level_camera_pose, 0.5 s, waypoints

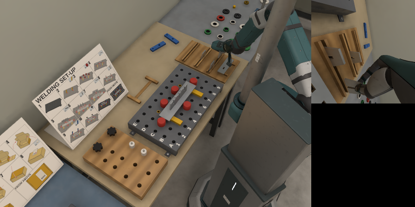R 359 1145 1220, 33 80 50, -83 0 56, 0, tips 15 38 124, 17 54 125, 6 44 68. Base. Camera 2050, 0 80 60, 100 0 0
R590786555533580550417500556000t500500500i500500500m500500500 B500500500

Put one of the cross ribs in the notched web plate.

R582771551530579554413499550000t501512496i502489496m500500497
